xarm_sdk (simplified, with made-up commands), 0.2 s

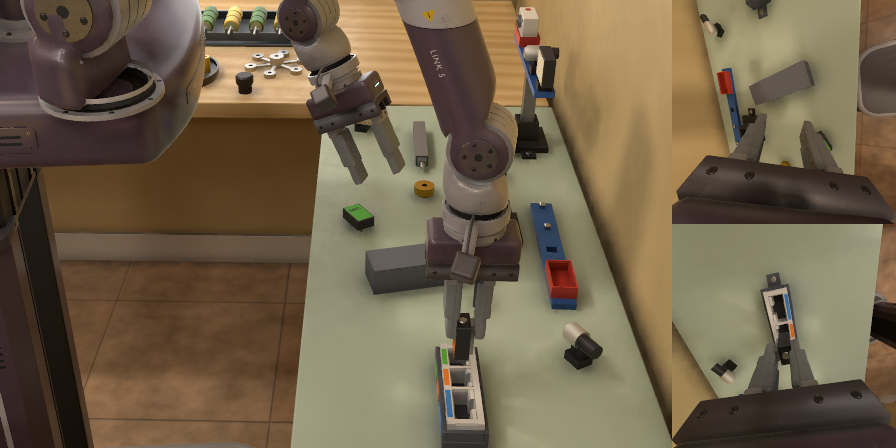R 442 -306 112, -1 0 -100, -99 10 1, 20. L 375 3 139, 39 -23 -89, -82 36 -45, 48. Base. Camera 252 -1147 772, 5 85 -53, 100 -6 -1
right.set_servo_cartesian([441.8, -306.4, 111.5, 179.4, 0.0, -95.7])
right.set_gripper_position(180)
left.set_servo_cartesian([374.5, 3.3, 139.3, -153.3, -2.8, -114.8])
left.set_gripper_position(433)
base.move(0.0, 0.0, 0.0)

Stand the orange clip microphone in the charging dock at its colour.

right.set_servo_cartesian([441.7, -308.1, 104.3, 179.6, -0.2, -95.8])
right.set_gripper_position(0)
left.set_servo_cartesian([370.5, 25.8, 128.2, -163.9, -6.0, -96.9])
base.move(0.1, 0.0, 0.0)
